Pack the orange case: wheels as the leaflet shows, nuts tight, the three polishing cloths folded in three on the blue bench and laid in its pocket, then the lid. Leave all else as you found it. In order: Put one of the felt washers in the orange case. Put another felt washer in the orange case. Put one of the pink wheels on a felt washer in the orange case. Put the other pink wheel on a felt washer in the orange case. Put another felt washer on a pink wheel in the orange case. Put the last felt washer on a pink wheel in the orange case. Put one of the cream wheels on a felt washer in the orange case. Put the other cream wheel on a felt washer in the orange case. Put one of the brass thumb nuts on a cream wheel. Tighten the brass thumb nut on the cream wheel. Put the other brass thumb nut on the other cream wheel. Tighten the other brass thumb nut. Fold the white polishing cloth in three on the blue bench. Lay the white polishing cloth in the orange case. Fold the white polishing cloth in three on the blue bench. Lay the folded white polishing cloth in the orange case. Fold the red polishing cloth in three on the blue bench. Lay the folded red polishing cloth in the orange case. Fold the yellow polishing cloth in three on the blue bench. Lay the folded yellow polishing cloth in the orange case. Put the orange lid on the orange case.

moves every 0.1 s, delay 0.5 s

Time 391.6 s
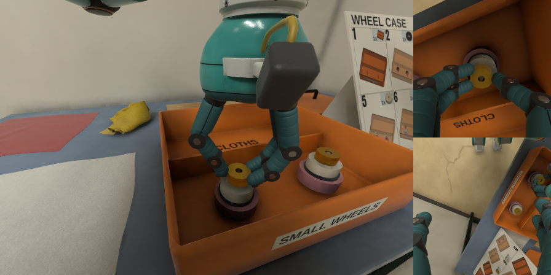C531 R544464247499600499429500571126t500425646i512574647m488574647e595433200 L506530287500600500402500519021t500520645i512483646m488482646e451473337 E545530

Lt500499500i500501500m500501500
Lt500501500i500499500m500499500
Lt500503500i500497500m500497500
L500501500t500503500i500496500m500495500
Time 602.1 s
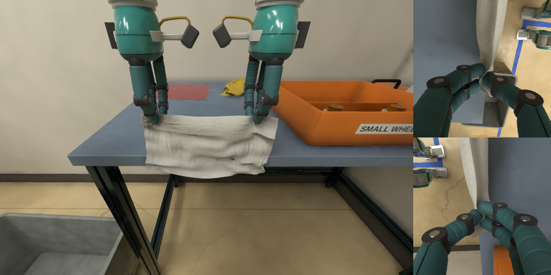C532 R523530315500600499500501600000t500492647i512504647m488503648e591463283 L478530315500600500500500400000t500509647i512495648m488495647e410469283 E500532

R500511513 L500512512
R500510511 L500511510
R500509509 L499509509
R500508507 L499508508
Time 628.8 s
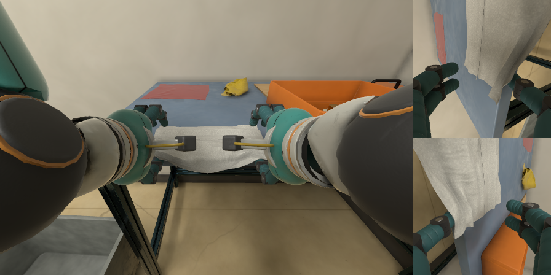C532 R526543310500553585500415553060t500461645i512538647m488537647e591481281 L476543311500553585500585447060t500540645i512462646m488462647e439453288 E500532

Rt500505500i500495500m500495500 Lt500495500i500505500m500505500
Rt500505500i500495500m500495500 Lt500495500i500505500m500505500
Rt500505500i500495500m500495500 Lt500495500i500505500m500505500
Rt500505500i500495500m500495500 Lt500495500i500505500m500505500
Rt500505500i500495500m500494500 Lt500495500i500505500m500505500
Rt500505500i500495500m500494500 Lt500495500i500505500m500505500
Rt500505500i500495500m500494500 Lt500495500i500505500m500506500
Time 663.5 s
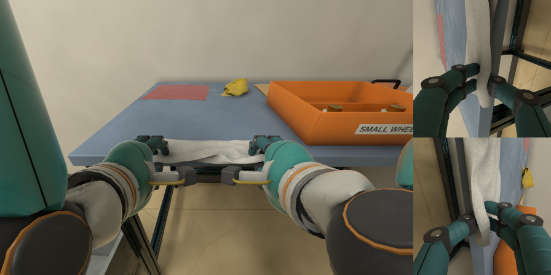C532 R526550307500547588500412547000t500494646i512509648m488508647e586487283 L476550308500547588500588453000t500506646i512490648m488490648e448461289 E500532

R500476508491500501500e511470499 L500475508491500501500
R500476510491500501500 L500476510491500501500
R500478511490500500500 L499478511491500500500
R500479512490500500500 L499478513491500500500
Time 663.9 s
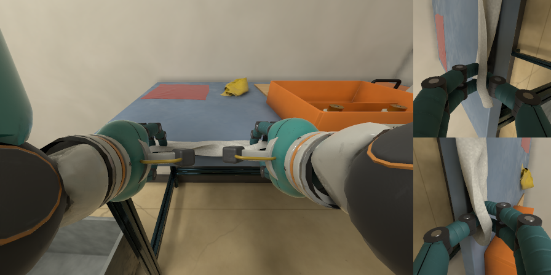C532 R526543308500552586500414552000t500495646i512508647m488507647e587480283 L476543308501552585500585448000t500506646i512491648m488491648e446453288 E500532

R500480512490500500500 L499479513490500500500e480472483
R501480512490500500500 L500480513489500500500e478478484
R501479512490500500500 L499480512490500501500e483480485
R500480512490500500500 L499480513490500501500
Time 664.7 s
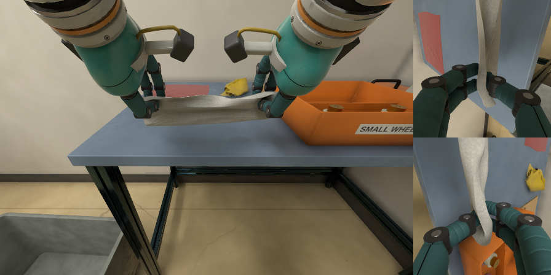C532 R526523318500575566500434575000t500495646i512508647m488507647e597454279 L476522317500575566500566425000t500506646i512491648m488491648e428421274 E500532

R501486511494500500500 L500486511494501500500e499494495
R501490508496500500500 L500490507495500501500e500496497
R500493505498500500500 L500493505497500500500e499498498
R500497502 Le499499499
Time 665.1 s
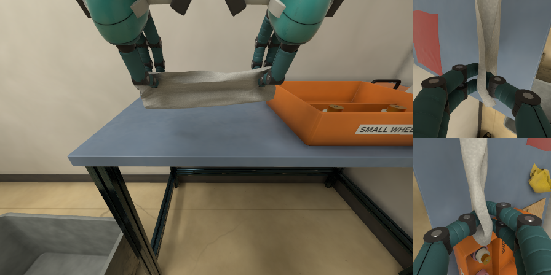C532 R526515323500582557500443582000t500495646i512508647m488507647e597448277 L476515322500583556500556417000t500506646i512491648m488491648e424417270 E500532

L499499501
hold
hold
hold
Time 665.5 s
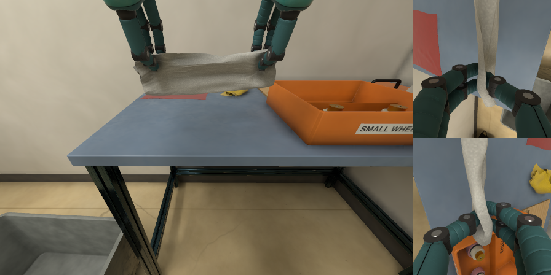C532 R526509327500586550500450586000t500495646i512508647m488507647e597444277 L476509327501587549500549413000t500506646i512491648m488491648e423414268 E500532

hold
hold
L499501500
L498501500500500501500
hold
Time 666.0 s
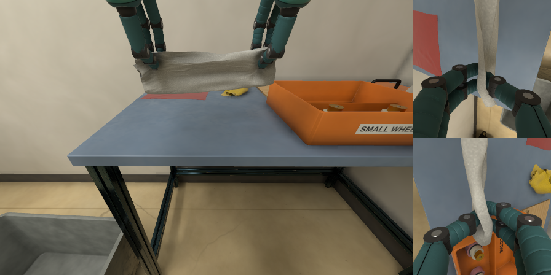C532 R526509328500587550500450587000t500495646i512508647m488507647e596444277 L476508327501587549500549413000t500506646i512491648m488491648e423414268 E500532

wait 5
B501498500
B503495500
B504492500
B506488500
B508484499
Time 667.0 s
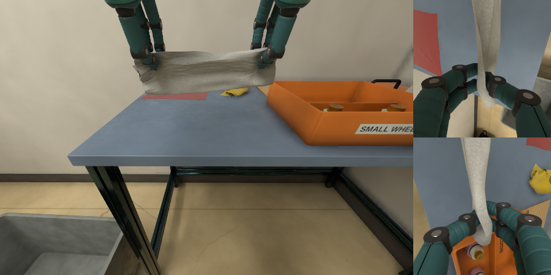C532 R526509328500587550500450587000t500495646i512508647m488507647e596444277 L476508327500587549499549413000t500506646i512491648m488491648e423414268 E500532

B510481499
B511479499
B513476500
B514474500
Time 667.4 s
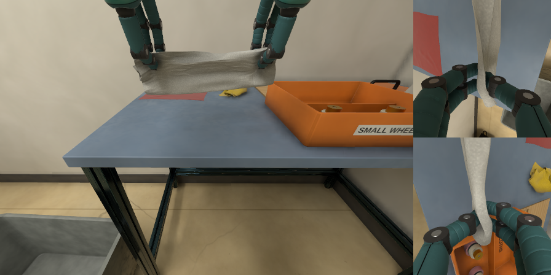C533 R528511327500587550500450587000t500495646i512508647m488507647e598446276 L477511327501587549499549413000t500506646i512491648m488491648e424416267 E500532

B515471499
B516469499
B518467499
B519465499
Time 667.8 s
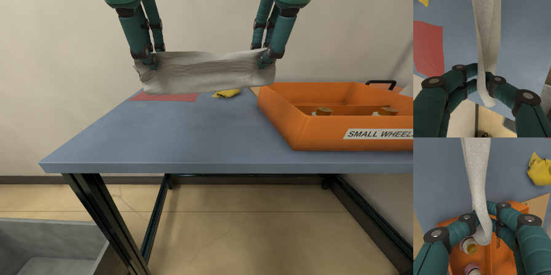C532 R526507326500587550500450587000t500495646i512508647m488507647e595442275 L476507326500587549500549413000t500506646i512491648m488491648e422412265 E500532

B519464499
B519463499
B520462499
B520462499
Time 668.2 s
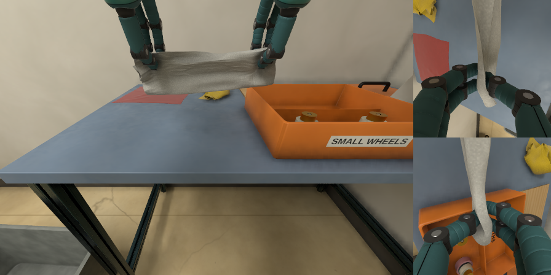C532 R529509330500587550501450587000t500495646i512508647m488507647e600444279 L479508330501587549499549413000t500506646i512491648m488491648e426414271 E500532

B520462499
B520462499
B520462499
B520462499
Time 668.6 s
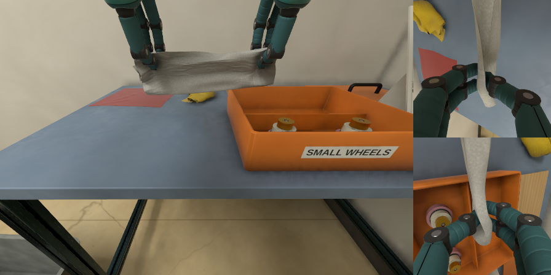C531 R526506331500587550499450587000t500495646i512508647m488507647e594441280 L475506330500587549500549413000t500506646i512491648m488491648e421411269 E500532

B519464499
B518465499
B517467499
B516469499
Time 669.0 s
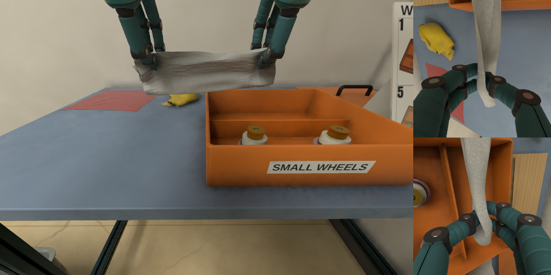C532 R527506329501587550501450587000t500495646i512508647m488507647e595441277 L477506329501587549499549413000t500506646i512491648m488491648e421411269 E500532

B516471499
B515473499
B513476499
B511478500
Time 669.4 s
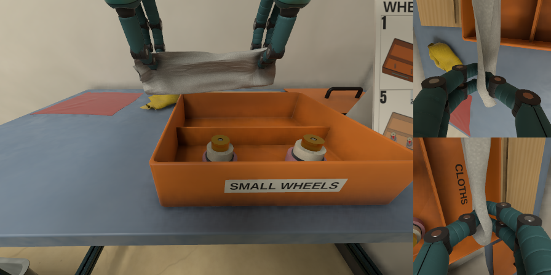C533 R526509329500587550500450587000t500495646i512508647m488507647e595444277 L476509328500587549500549413000t500506646i512491648m488491648e422414267 E500532

L499500499 B509481500
B508484499
B507488499
B505491500
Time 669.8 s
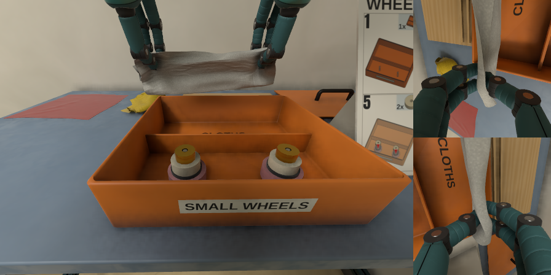C532 R526510330500587550501450587000t500495646i512508647m488507647e595445279 L475510330501587549499549413000t500506646i512491648m488491648e422415271 E500532

B503494500
hold
hold
hold
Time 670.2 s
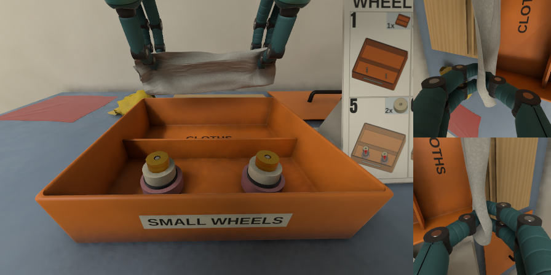C532 R529509328499587550499450587000t500495646i512508647m488507647e600444278 L479508327500587549501549413000t500506646i512491648m488491648e427414267 E500532

hold
hold
hold
hold
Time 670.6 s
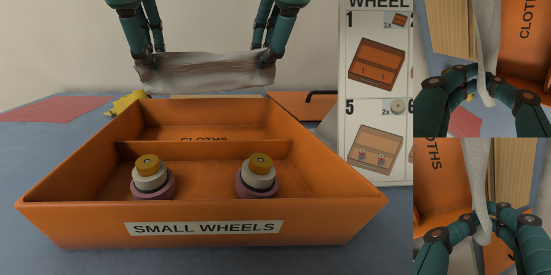C532 R527508329500587550501450587000t500495646i512508647m488507647e597443278 L477507329501587549499549413000t500506646i512491648m488491648e424413269 E500532

hold
R500502501 L500502501
R500504501 L500504501
R500506502 L499506502501500500500
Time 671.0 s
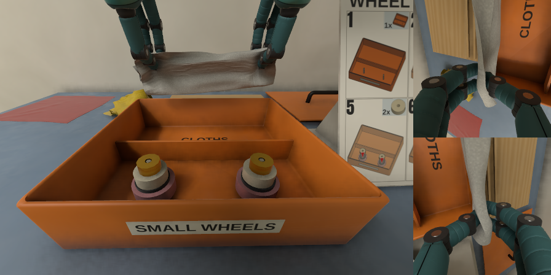C532 R527508329500587550501450587000t500495646i512508647m488507647e597443278 L477507329501587549499549413000t500506646i512491648m488491648e424413270 E500532

R499507503501500500500 L499507503
R499509504 L499509503501499500500
R499511504501499500500 L498511504
R499514505 L498513505502500500500
R499515506502500500500 L498515506502500500500
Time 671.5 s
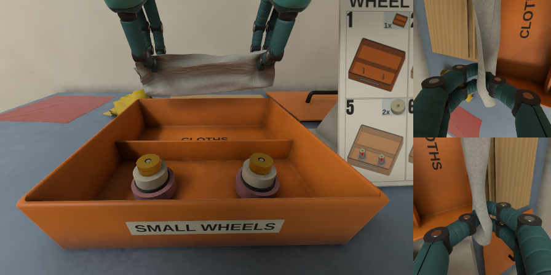C532 R527509329500587550501450587000t500495646i512508647m488507647e597443278 L477508329501587549499549413000t500506646i512491648m488491648e424413270 E500532

R498515506502500500500 L498516506502499500500
R499516505 L499516505
R500517503 L499517503
R500518501 L499517501
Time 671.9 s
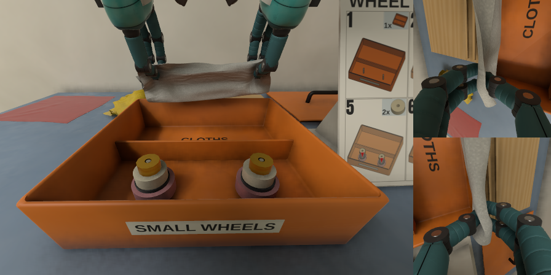C532 R527514331500586551500449586000t500495646i512508647m488507647e596447280 L476513331500586551500551414000t500506646i512491648m488491648e425416273 E500532

R500517501 L500517500
R500517501501500500500e498507502 L500517500e505509506
R500517500 L500516500
R500517499 L500516500
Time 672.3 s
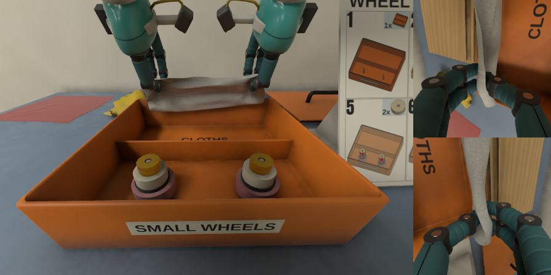C532 R526520333500585553500447585000t500495646i512508647m488507647e595450281 L476520333500585553500553415000t500506646i512491648m488491648e427420276 E500532

R500518498499500500500 L500517498499500500500
R500517496498500500500 L500516495498500500500
R501515494497500500500 L500515493497500500500
R501514492496500500500 L500514491496500500500
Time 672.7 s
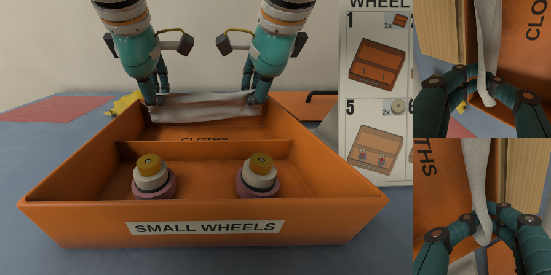C532 R526528334500585553500447585000t500495646i512508647m488507647e595455282 L476527333500585553500553415000t500506646i512491648m488491648e428425279 E500532

R500513490495500500500 L500513490495500500500
R500511489494500500500 L500511490495500500500e497507503
R500509490495500500500 L499509491495500500500e493509503
R500507492496500500500 L499507492496500500500e493508502
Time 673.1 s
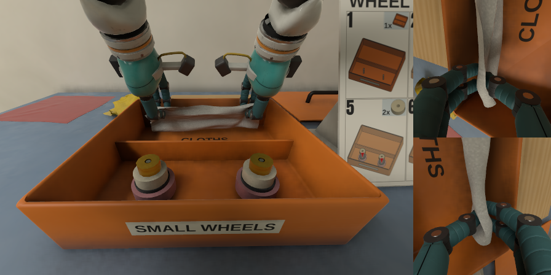C532 R526535332500586552500448586000t500495646i512508647m488507647e594459283 L476534332500586551500551414000t500506646i512491648m488491648e429429281 E500532

R500504495496500500500 L499504495497500500500
R500503496496500500500 L500504496497500500500
R500503497 L500504497497500500500
R500502498499500500500 L500502498498500500500
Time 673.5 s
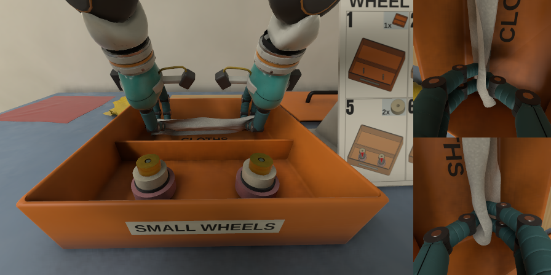C532 R526541328500589545500455589000t500495646i512508647m488507647e594462283 L476540327500589545500545411000t500506646i512491648m488491648e429432283 E500532

hold
L500500500
hold
hold
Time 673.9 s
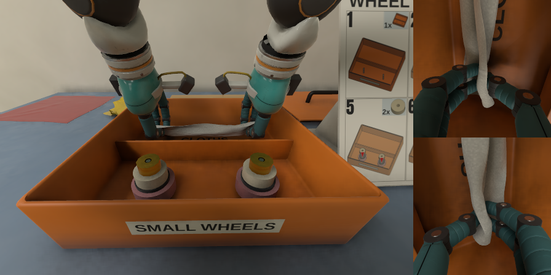C532 R526543325500592540500460592000t500495646i512508647m488507647e594463283 L476542325500592540500540408000t500506646i512491648m488491648e427435283 E500532

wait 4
Rt500514493i500488495m500489495 Lt500485492i500514494m500513494
Rt500502496i500498497m500499497 Lt500498497i500504497m500503497
Rt500488499i500509499m500510499 Lt500511499i500492498m500492499
Rt500483500i500513499m500514500 Lt500516500i500488499m500488499
Rt500483501i500515500m500515501 Lt500517500i500487500m500487500
Ri500509501m500508501 L501500499t500511500i500492500m500492500
R500500496t500491500i500503500 Lt500508500i500497500
Lt500506500
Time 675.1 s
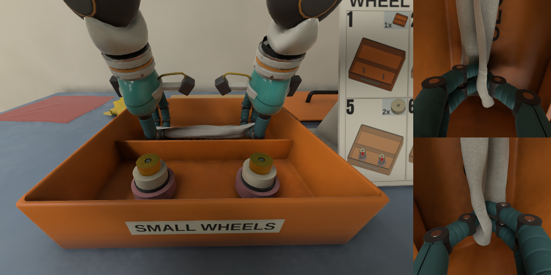C532 R526543325500592540500460592000t500495645i512508647m488507647e594463283 L476542324500592539500539408000t500506646i512491648m488491648e427435283 E500532

Rt500495501
hold
hold
Lt500501501
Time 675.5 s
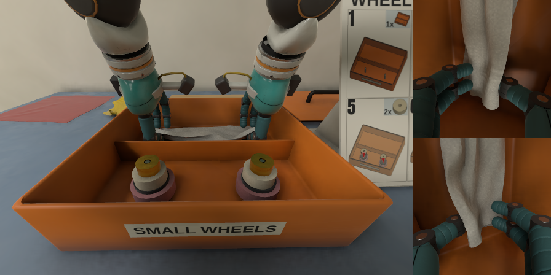C532 R526543325500592539500461592025t500479645i512521647m488521647e594462283 L476542325500592539500539408024t500521645i512479646m488479646e427435283 E500532

Rt500498501
Rt500499501
Lt500500501
hold
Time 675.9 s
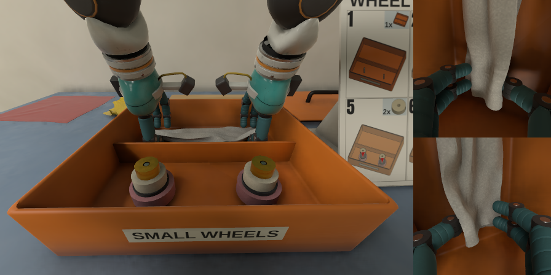C532 R526543325500592540500460592028t500476645i512521646m488521647e594462283 L476542325500592539500539408028t500524645i512479647m488479646e427435283 E500532

Rt500499500
hold
R500499500 L500499500t500499500
R500497499t500500501 L500498500
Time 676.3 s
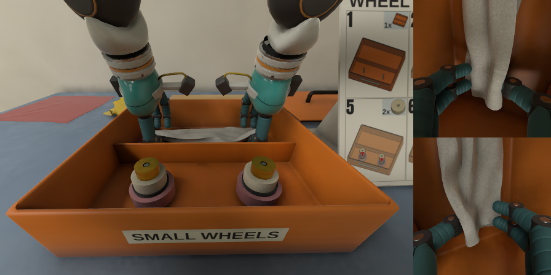C532 R526543325500592539500461592027t500477646i512521646m488521647e594462283 L476542324500592539500539408027t500523646i512479647m488479646e427435283 E500532

R500495498t500501500e500493499 L500495498
R500493496t500501500 L500492496501500500500
R500490495 L500490496
R501489495499500500500 L500490495499500500500
R501487496498500500500 L500488495497500500500
R500486496496499500500 L500487496496500500500
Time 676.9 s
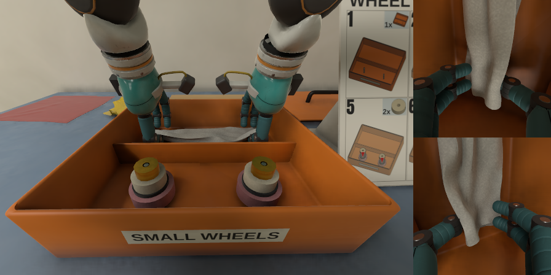C532 R526542324500592539500461592027t500477646i512521646m488521647e594461283 L476541324500592539500539408027t500523646i512479647m488479646e427434283 E500532

R500487497495500500500 L499488497495500500500
R500489499495500500500 L500489499495500500500
R500492500495500500500 L500491500495500500500
R500493501495500500500 L500493501495500500500
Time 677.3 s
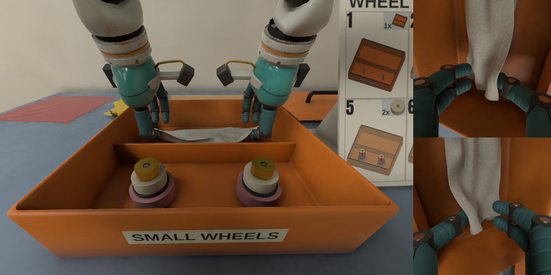C532 R526538322500592539500461592027t500477646i512521646m488521647e595459282 L476537322500592539500539408027t500523646i512479647m488479646e426431282 E500532

R500493501495500499500 L500494501494500500500
R500494501495500499500 L500494501494500500500
R499494501495500500500 L500494501495500500500
R499495501496500501500 L499496501496500500500
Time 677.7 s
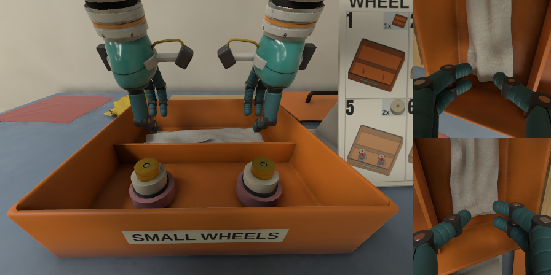C532 R526532321500595531499469595027t500477646i512521646m488521647e595455282 L476532321500595532500532405027t500523646i512479647m488479646e424428279 E500532

R500496501497500500500 L500497501497500500500
R501497501497500500500 L500497500498500500500
R500498500 L500498500
hold
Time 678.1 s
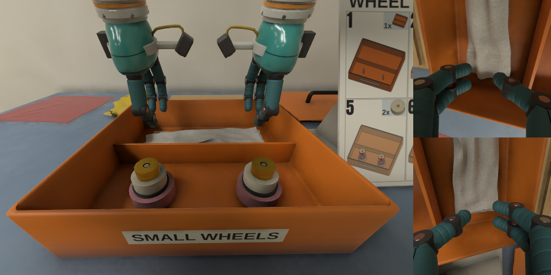C532 R526530322500597525499475597027t500477646i512521646m488521647e594454282 L476529321500597525501525403027t500523646i512479647m488479646e423428279 E500532

hold
hold
R500494501502500500500t500492500i500508501m500508500 L500494502501500500500t500508499i500492500m500492500e502493497
R500487503504500500500t500489500i500512501m500512500 L500487503503500500500t500512499i500488500m500488500e502489495
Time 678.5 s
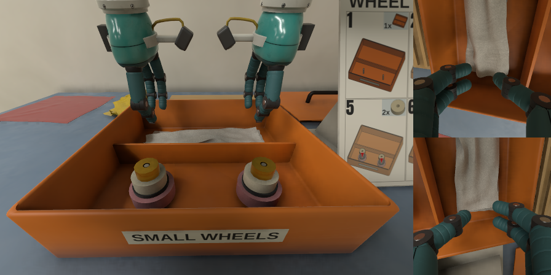C532 R526528322500598520499480598027t500477646i512521646m488521647e594454282 L476528322500598521500521402027t500523646i512479647m488479646e422428279 E500532

R499481506506500500500e500487497 L500481505506500501500
R500480509508500500500i500507500e500486497 L499479509508500501500t500506500
R500480512510500500500 L500479513509500500500
R500485513509500500500 L500485513509500500500
R500487513508500500500 L500487513508500500500
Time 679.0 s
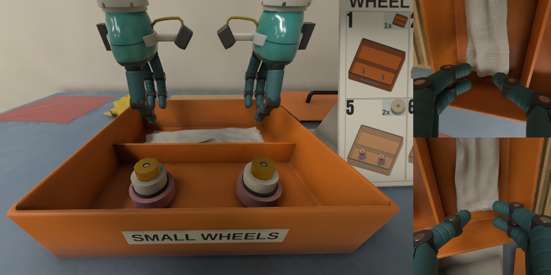C532 R526526322500598522499478598033t500474646i512524647m488524647e594452282 L476526322500598522500522402033t500526646i512476647m488476647e423426278 E500532

R500491510506500500500 L500491510506500500500
R500496505 L500495505
L500498501501500500500
hold
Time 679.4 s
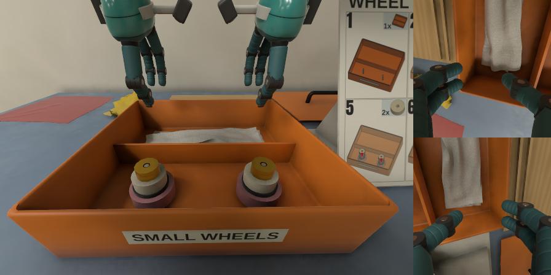C532 R526518327500594534499466594050t500466646i512533647m488533647e595447280 L476518327500594533500533406050t500534645i512467647m488467647e423421275 E500532

hold
B500501500
B500503500
B500506501
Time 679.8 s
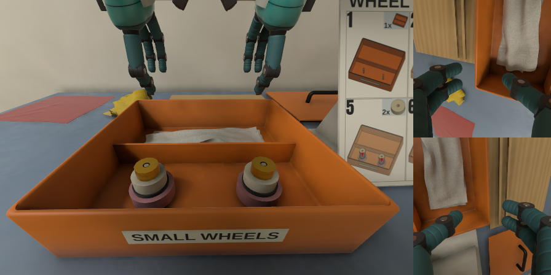C532 R526515330500591540499460591050t500466646i512533647m488533647e595446280 L476514330500592540500540408050t500534645i512467647m488467647e423419274 E500532

B499510502
B499513502
B499516503
B499519503
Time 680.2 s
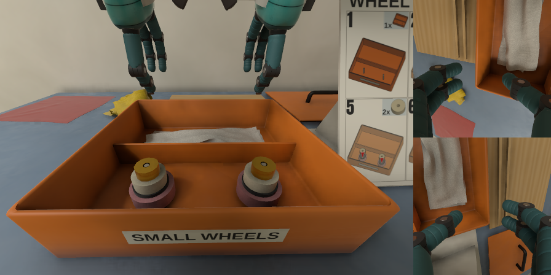C532 R526515330500591540499460591050t500466646i512533647m488533647e594446280 L475514330500592540500540408050t500534645i512467647m488467647e422419274 E500532

B499522503
B499524504
B499526505
B499529505
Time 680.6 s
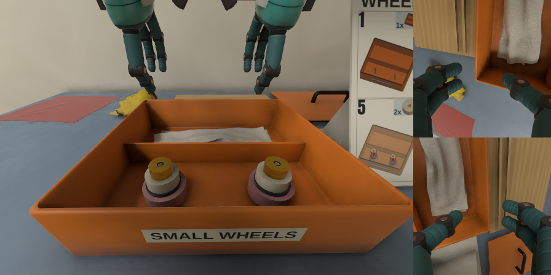C532 R524513329499591540498460591050t500466646i512533647m488533647e594444279 L473512328499592540501540408050t500534645i512467647m488467647e422417272 E500532

B499532505
B498533505
B498535505
B498536506
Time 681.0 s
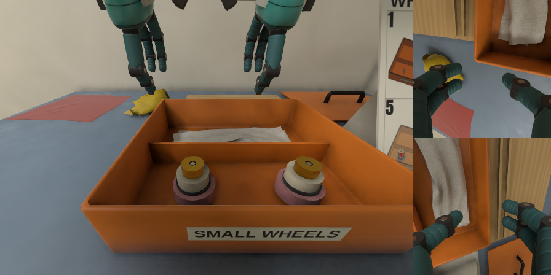C532 R521517329500591540499460591050t500466646i512533647m488533647e589448279 L470516329500592540500540408050t500534645i512467647m488467647e417421273 E500532

R500499500 B498537506
B498537506
B498538506
B498539506
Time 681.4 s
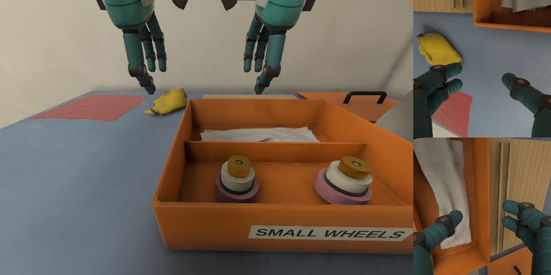C532 R518512332499591540498460591050t500466646i512533647m488533647e587443283 L467511331499592540501540408050t500534645i512467647m488467647e415416275 E500532

B498539506
B498538506
B499537507
B499536506
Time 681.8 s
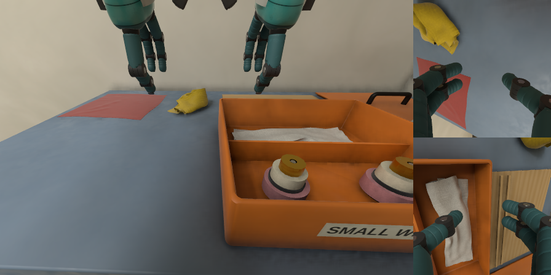C532 R522517327499591540499460591050t500466646i512533647m488533647e594449277 L472517326499592540501540408050t500534645i512467647m488467647e422422270 E500532

B498535506
B498534505
B498533505
B498531505
